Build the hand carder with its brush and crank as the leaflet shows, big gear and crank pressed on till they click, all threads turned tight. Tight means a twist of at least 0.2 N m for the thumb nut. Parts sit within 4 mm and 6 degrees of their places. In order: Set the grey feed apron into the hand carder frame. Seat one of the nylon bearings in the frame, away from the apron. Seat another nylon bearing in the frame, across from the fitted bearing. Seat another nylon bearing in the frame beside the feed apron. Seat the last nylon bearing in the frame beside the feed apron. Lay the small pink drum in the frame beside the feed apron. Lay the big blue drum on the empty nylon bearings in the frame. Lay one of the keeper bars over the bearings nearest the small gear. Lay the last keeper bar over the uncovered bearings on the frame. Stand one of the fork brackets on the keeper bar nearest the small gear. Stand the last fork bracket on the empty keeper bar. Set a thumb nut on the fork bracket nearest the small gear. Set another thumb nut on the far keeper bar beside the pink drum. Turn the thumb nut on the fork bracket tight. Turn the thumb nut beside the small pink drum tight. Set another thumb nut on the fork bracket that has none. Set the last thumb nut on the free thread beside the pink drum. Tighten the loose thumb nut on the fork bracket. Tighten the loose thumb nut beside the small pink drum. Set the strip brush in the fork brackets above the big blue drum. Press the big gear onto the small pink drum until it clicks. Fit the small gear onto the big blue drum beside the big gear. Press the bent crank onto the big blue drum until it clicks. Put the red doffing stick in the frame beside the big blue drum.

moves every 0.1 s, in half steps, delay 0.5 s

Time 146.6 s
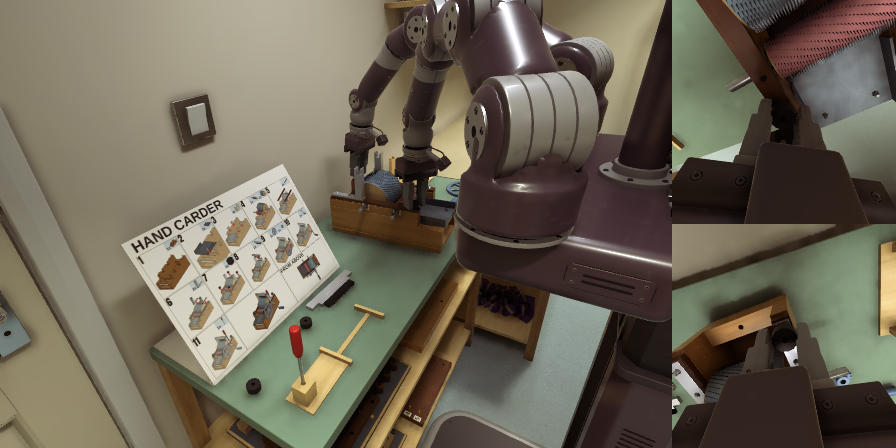C529 R505611530490599510564499577027e547510484 L540614472499600500593501536027e542508422

R501496496502528501500 L501498496500530500500
R501496496502522501500 L501498496500524500500
hold
hold
R501496496502516501500 L501498496500516500500
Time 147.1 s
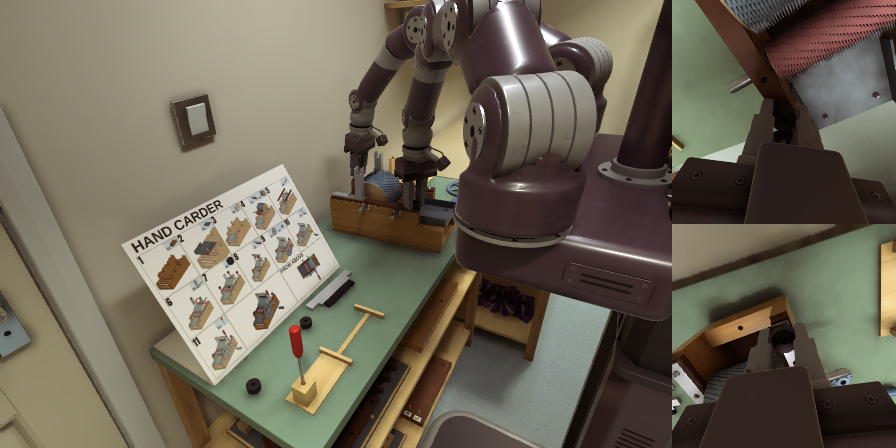C529 R505611530490599510564499577023e547510484 L540614472499600500594501535023e542508422

R501496496502530501500 L501498496500530500500
R501496496502522501500 L500498496500524500500
hold
hold
